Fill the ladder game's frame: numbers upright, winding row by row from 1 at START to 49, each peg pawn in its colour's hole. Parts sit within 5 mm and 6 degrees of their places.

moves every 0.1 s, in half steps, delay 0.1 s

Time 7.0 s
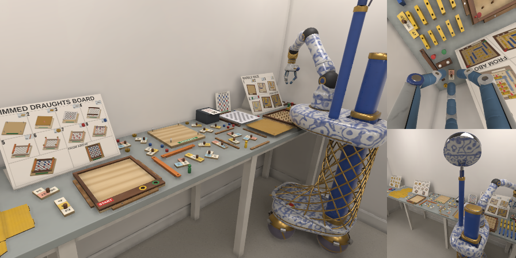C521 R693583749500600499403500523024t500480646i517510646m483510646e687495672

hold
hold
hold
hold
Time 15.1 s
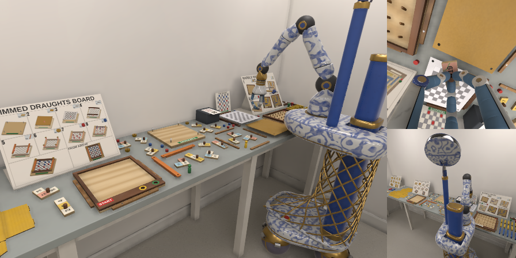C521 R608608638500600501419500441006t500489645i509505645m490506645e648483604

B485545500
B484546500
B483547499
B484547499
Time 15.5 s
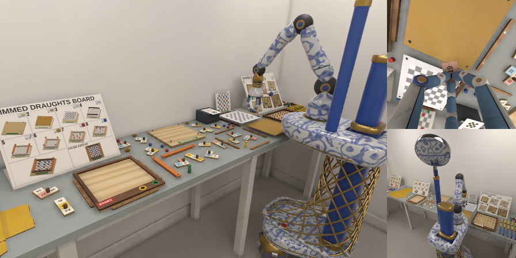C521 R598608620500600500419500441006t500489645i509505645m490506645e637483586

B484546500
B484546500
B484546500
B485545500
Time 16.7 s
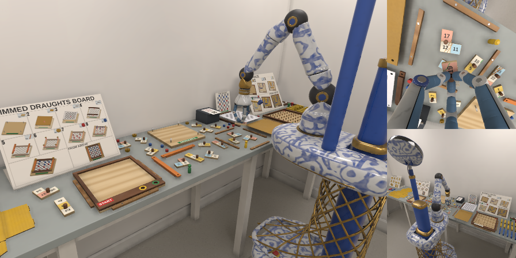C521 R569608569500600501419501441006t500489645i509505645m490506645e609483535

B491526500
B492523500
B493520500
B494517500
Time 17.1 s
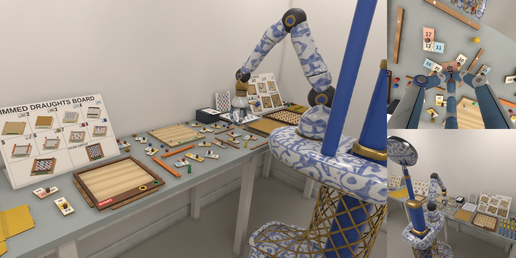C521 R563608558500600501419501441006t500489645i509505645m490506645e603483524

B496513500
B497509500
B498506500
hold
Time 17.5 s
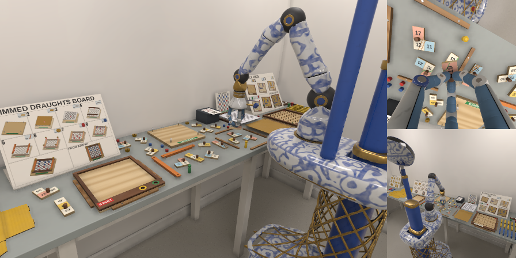C521 R560608553500600501419501441006t500489645i509505645m490506645e600483519

B503506500
B509516500
B515529500
B520540500
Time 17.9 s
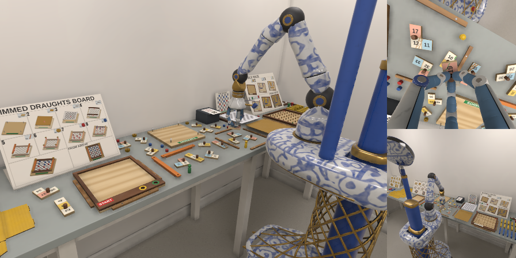C521 R557608552500600500419500441006t500489645i509505645m490506645e596483517

B525548500
B528552500
B529554500
B528553499
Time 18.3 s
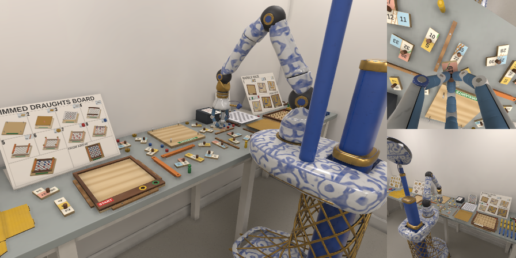C521 R535608546500600501419500441006t500489645i509505645m490506645e575483512

B526549499
B521540500
B516530500
B510518500
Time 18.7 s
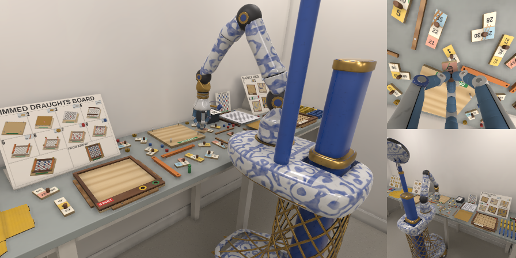C521 R512608541500600501419501441006t500489645i509505645m490506645e552483506

hold
R504498502499500502500
hold
hold
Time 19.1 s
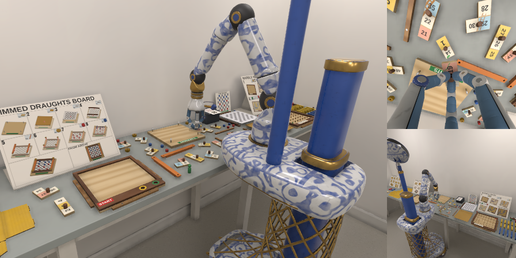C521 R507608540500600500419500441006t500489645i509505645m490506645e547483505

hold
hold
R487500485
R472500465500496500500
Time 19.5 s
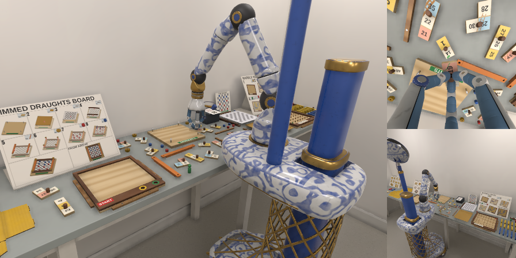C521 R507608540500600500419500441006t500489645i509505645m490506645e547483505

R450498440500488500500
R433498420500480500500
R422500409500470500500
R419500403500462500500
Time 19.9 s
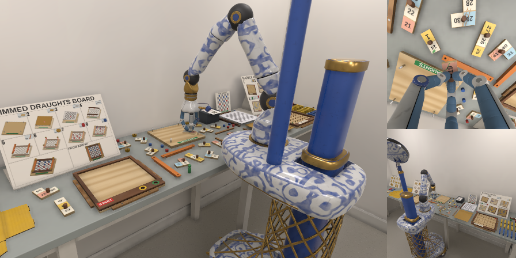C521 R497608528500600501424500435006t500489645i509505645m490506645e543484501

R419500403499458502500
R419500403499458502500
R420500405500458500500
R420500405498456499500e456528467
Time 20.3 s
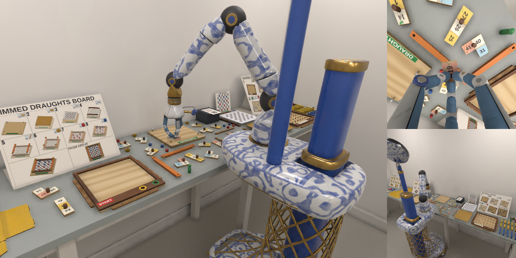C521 R480608506500600501447500415006t500489645i509505645m490506645e536487494

R417498402497456501500
R417498402499456502500
R419500403499456502500
R418502404499458502500
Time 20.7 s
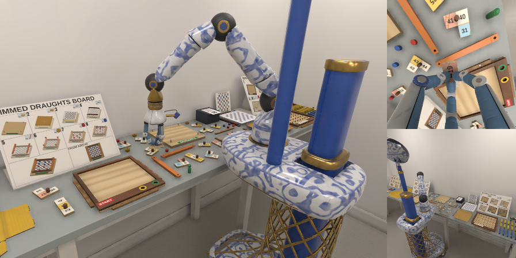C521 R462608485500600500477500403006t500489645i509505645m490506645e526494487

R420502405499464502500
R422504409499472502500
R433510420499482502500
R448518440
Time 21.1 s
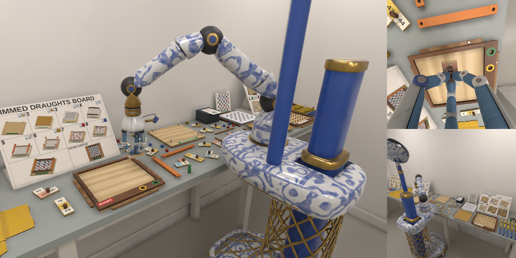C521 R445608464500600500504500400006t500489645i509505645m490506645e515506480

R471522467499498502500
R491522490
R500514500
hold
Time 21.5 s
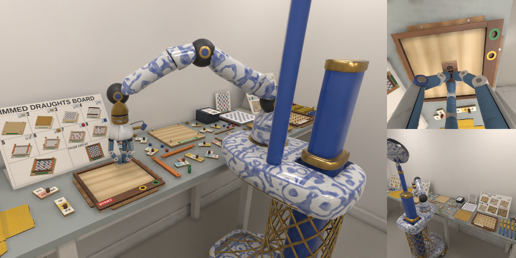C521 R438613455500600500508500400006t500489645i509505645m490506645e509515475

R501502503499500502500
hold
R500498500
hold
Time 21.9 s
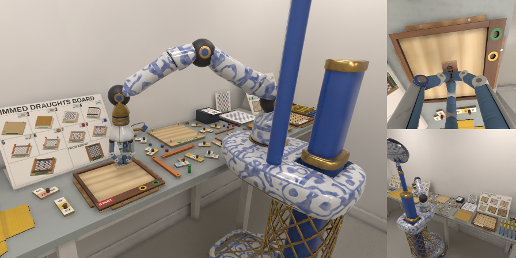C521 R439614455499600500508500400006t500489645i509505645m490506645e509515475

hold
hold
R503500484
R506504468
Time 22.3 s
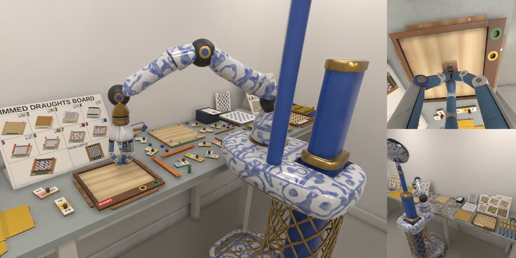C521 R438613455499600500508500400006t500489645i509505645m490506645e509515475

R505524474499502497500t499512494i482490488m517491489
R502544490
R501546498
R500528500
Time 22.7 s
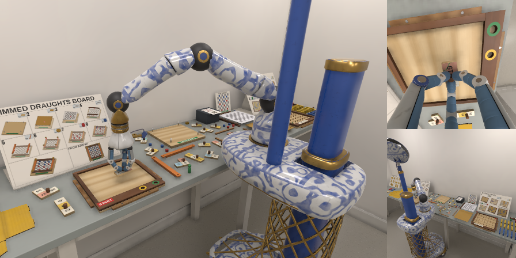C521 R439621450501600499507499400006t500489645i509505645m490506645e507519473

R502514501
hold
hold
hold
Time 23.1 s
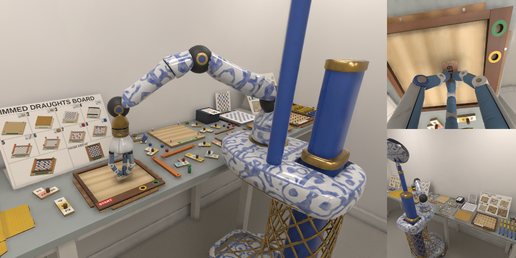C521 R439623450501600499507499400006t500489645i509505645m490506645e507520473

hold
Rt499512494i483491489m516491490
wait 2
R500504500
R502508501500502500500
R502510501
R502512501
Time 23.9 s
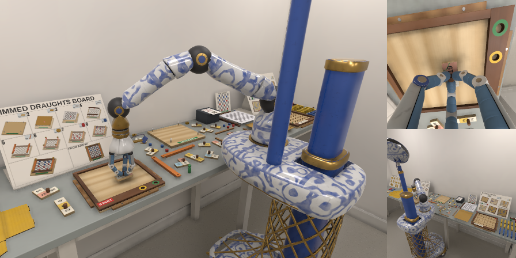C521 R439624450501600499506499400006t500489646i509505645m490506645e506520473

R500512500
R500510500
R500508500t499511494i484491489m515491490
Rt499511494
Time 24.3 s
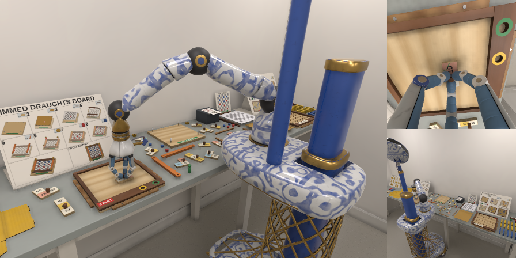C521 R440626450501600499506499400006t500489646i509505645m490506645e506522473

R500502500t499511494
Rt499512493
Rt499512494i483491489
hold
Rt499512494m516491490
Rt499512493
Rt499509495i487493492m512493493
Rt500503499i495498498m504497498
Rt500499500i501500500m499500500
Rt500499500i501501500m499501500
Rt500498500i502501500m499501500
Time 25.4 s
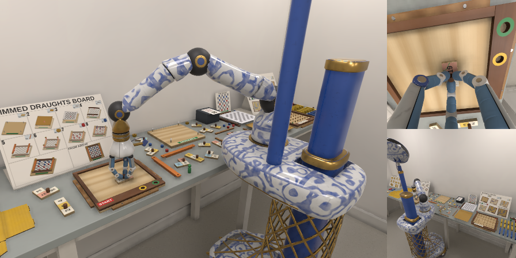C521 R439627450501600499506499400010t500487646i510506646m488507646e506522473

Rt500498500m499501500
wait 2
R500496500t500498500i503502500m498501500
R500480500t500495500i506504500m496502500e506488492
R502462505t500495501m496503501
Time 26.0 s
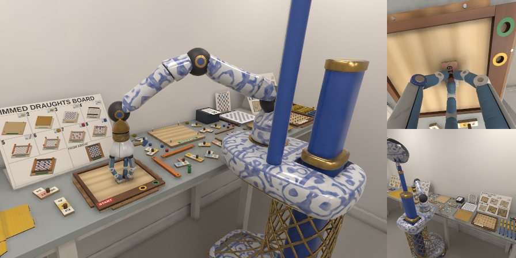C521 R439626450501600499506499400014t500484646i512507646m486508646e506521472

R519452526500502500500i504503501
R537452554500504500500
R554466581500506500500t500499500
R567482600501510498500m499500500
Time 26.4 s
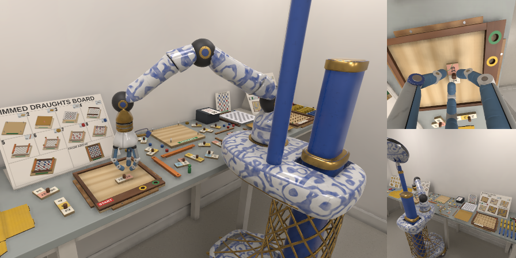C521 R443618456500600499505499400023t500480647i517510646m483510647e510513475

R573492607501516498500
R573496607501520498500
R575500608501524498500
R575500608501526498500
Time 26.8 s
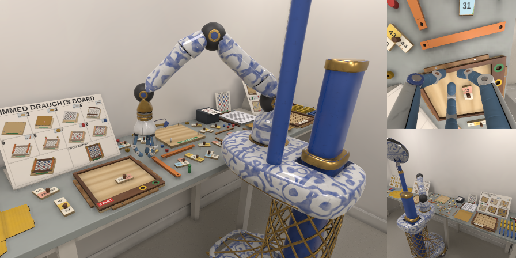C521 R458615478500600499494499400024t500480647i517510647m482510647e520500487

R573500607501526498500
R573500607501526498500
R573500607501526498500e535480535
R573500607501526498500
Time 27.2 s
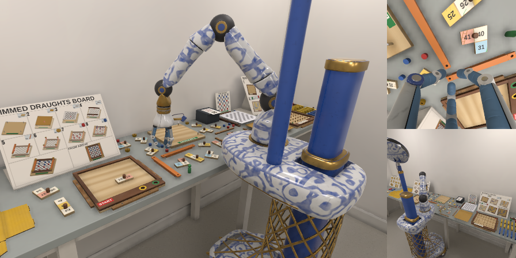C521 R473616502500600499475499403024t500480647i517510647m482510647e528493497

R572500604501526498500
R573500607501526498500
R571500606500526500500
R573500607502526501500
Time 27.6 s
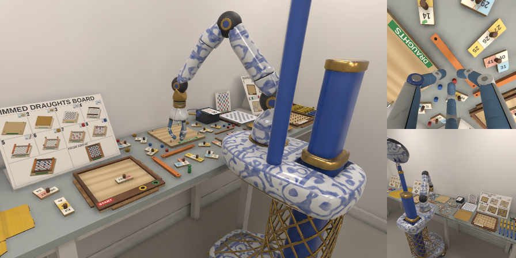C521 R488616526500600499456500410024t500480647i517510647m482510647e536490506

R574500609503526499500
R571500606501526498500
R573500607501526498500
R575500608500526500500e524510544
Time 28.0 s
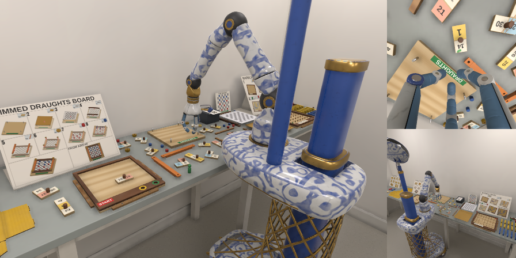C521 R503616549500600500440500420025t500480647i517510647m482510647e543490517

R572500604502526501500
R572500609503526499500
R574500609501522498500
R574500609500520500500
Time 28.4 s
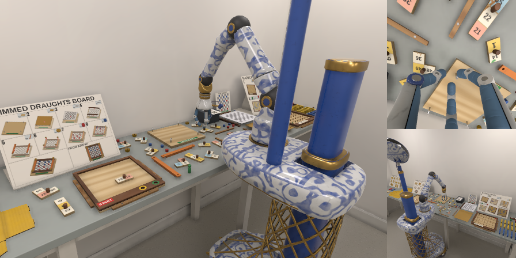C521 R519616573500600500425500434025t500480647i517510647m482510647e548493527

R572502604502516501500
R569502601503512499500
R559506588
R548510569
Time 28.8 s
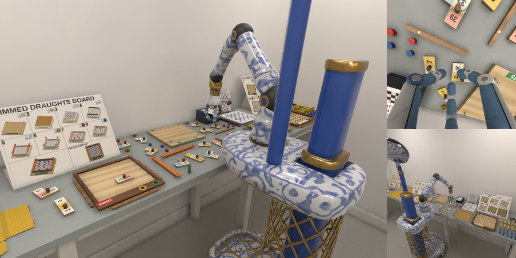C521 R534616596500600499418500443025t500480647i517510647m482510647e555499539

R528516541502502501500
R511518516
R501512503
hold
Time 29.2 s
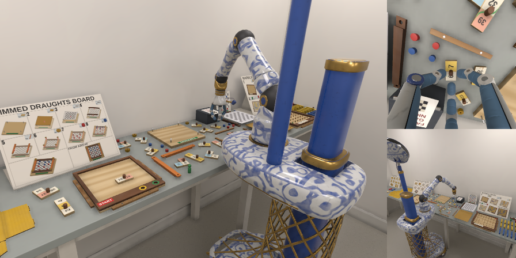C521 R541620606500600500417500445025t500480647i517510647m482510647e558505546

hold
hold
hold
R490502507
R482506512
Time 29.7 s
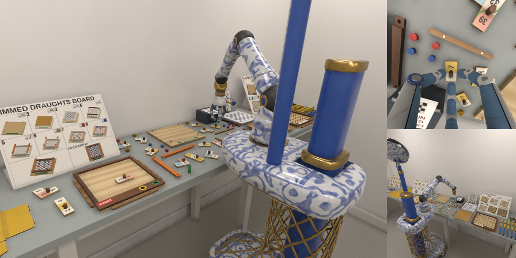C521 R541620606500600500417500444025t500480647i517510647m482510647e558505546

R484524511
R494540504t500503500i498498500m503499500
R500540500500500500500t500505500i496497500m505498500
R500530500i496497500
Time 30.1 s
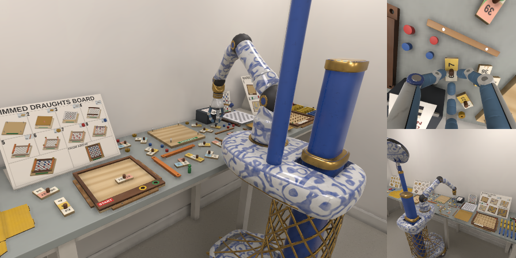C521 R538625608500600500417500444024t500480647i517510647m483510647e556510549

R500514500t500505500i495497500m505497500
Rt500505500i495497500m505497500
Rt500501499i498499499m501499499
Rt500506497i492495495m508495495
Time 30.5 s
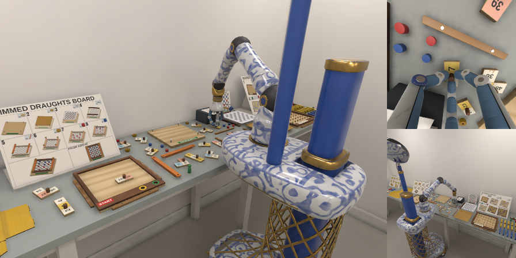C521 R538629608500600500417500444012t500486647i512507647m488507647e556512550

Rt500510495i486492492m513492492
Rt500514493i483490489m517490489
Rt500517491i479488486m521488486
Rt500516491
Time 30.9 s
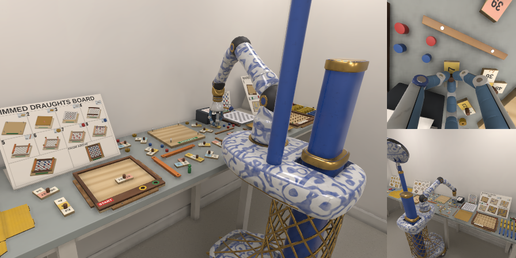C521 R538629608500600500417500444006t500488645i509505645m491506645e556512550

R500496500t500515492i481489488m519489488
R500482500i482490488m518489488e495490491
R499462497t500514492
R488446477500498500500t500514493i483490489m517490489
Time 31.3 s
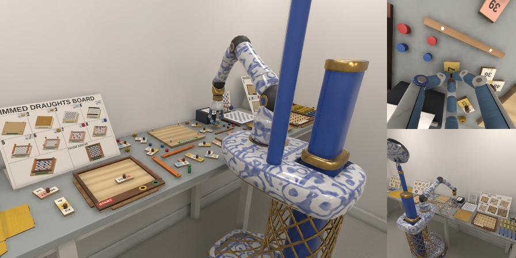C521 R538626608500600500417500444006t500489645i509505646m491506645e556511549

R476438450500496500500t500513493m516490489
R460452419500492500500i484491489
R447472398498486499500i484491490m516491490
R442488389498480499500m515491490
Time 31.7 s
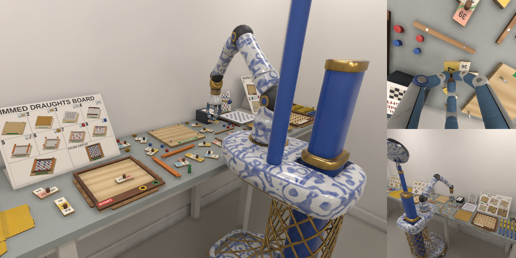C521 R530615592500600501420500439006t500488646i509505646m491505645e554497536

R443496387498476499500
R444500385498472499500
R443500387498470499500
R441498386498470499500e476478446
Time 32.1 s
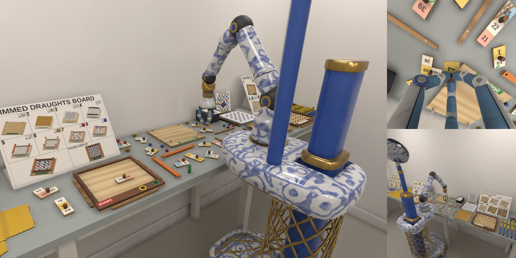C521 R520615570500600501432501427006t500488646i509505646m491506645e551491527

R445498388498470499500t500512494i485491491m515491491e476482446
R442500389500470500500
R444500390499470502500
R443498387497470501500
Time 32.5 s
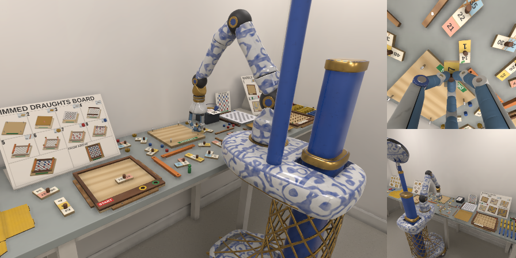C521 R506615542500600501453501412006t500488646i510505646m491506646e545486513

R443498387498470499500
R442500389498470499500i486492491m514492491
R443500387498470499500
R444500390499470502500t500511494m513492492
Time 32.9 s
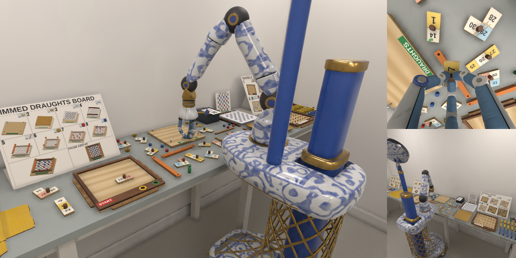C521 R495614518501600501474501403006t500488646i510505646m491506646e540486503

R443498387499470502500i487492492
R442498389498470499500
R443500387498470499500e467514452
R443500387499470502500
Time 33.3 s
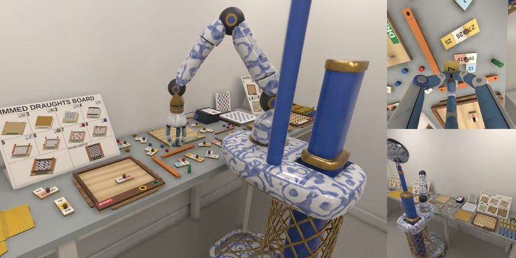C521 R483614493501600501496501400006t500488646i510505646m491506646e533488493

R443500387499470502500
R443500387498472499500
R442502389498478499500
R444504390499482502500
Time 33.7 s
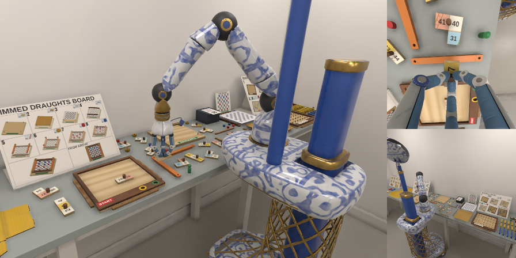C521 R471614468501600501517500401006t500488646i510505646m491506646e526494483

R448510396499488502500
R460524419499494502500
R472536446
R487534475
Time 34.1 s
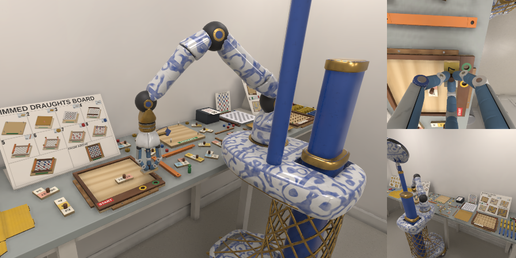C521 R463618451501600501522501403006t500488646i510505646m491506646e519501476

R497528492
R500514500
hold
R501500503
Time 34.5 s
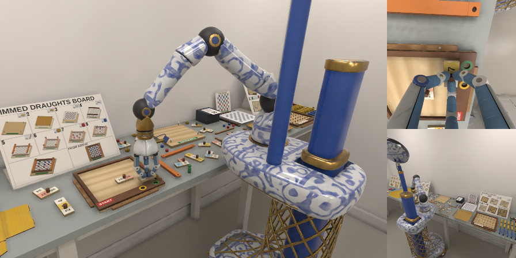C521 R461623449500600501522500402006t500488646i510505646m491506646e516505473

hold
R500500500500498500500
hold
hold
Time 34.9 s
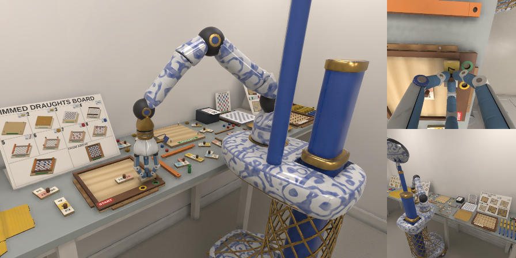C521 R462623449500600501523500403006t500488646i510505646m491506646e516505473

hold
R499502502
R499506502500498500500
R500508500
R500510500
R503510499
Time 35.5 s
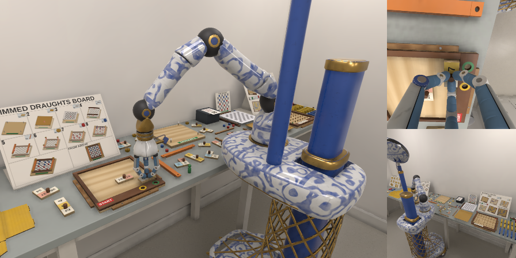C521 R461624449501600501524500403006t500488646i510505646m491506646e515506473

R503510499
R503508499
R503506499
hold
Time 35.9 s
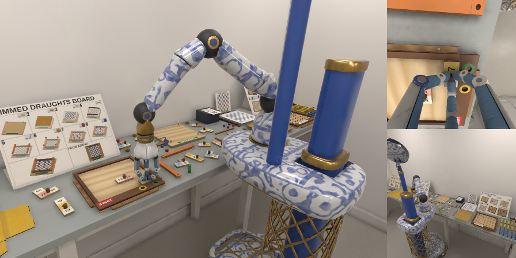C521 R462627449500600501524500403006t500488646i510505646m491506646e515507473

R500500500
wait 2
Rt500506497i493496496m507496496
Rt500501500i499500500m501500500
Rt500499500i501500500m499500500
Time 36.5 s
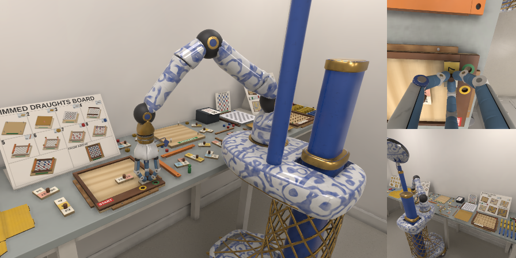C521 R462627449500600501524500403007t500488646i510505646m490506646e515507473

Rt500498500i501501500m499501500
Rt500498499i502501499m498501499
hold
Rt500499500
Ri502501500m498501500
R500490500t500495501i505503501m495503501e504494495
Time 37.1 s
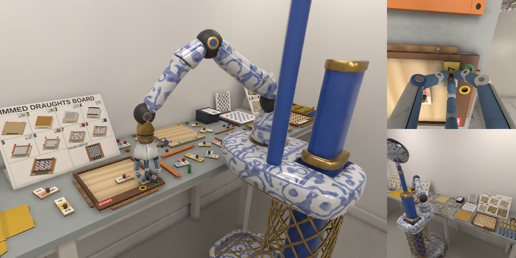C521 R462627449500600501524500403013t500485646i512507645m488507645e515507473

R500472500i505503501e512484497
R507458514e520472509
R518452539500502500500t500498500
R531460568500504500500m499501500
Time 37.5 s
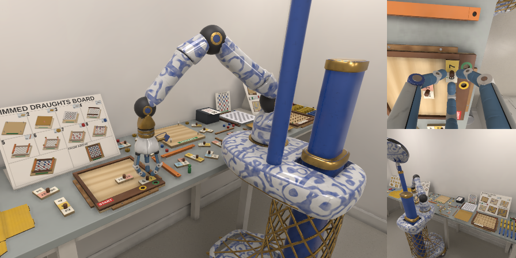C521 R463621451500600501524500403023t500480647i517510646m483510646e517504473

R543474596500508500500
R550488610501512498500
R552494615501516498500
R553498618501520498500
